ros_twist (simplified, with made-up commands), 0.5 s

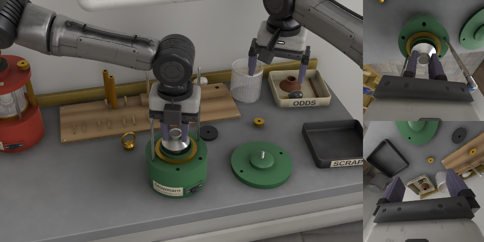R 241 -240 190, 0 0 -100, 48 88 0, 94. L 163 1 128, 0 0 -100, -32 -95 0, 27. Base. Camera -558 140 786, 74 -16 -65, -21 -98 0

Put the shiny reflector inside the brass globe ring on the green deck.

right_twist: {linear: {x: 0.000, y: 0.000, z: 0.000}, angular: {x: 0.00, y: 0.00, z: 0.00}}
right_gripper: {position: 0.094}
left_twist: {linear: {x: 0.000, y: 0.001, z: -0.012}, angular: {x: 0.00, y: 0.00, z: 0.00}}
left_gripper: {position: 0.021}
cmd_vel: {linear: {x: 0.000, y: 0.000}, angular: {z: 0.000}}
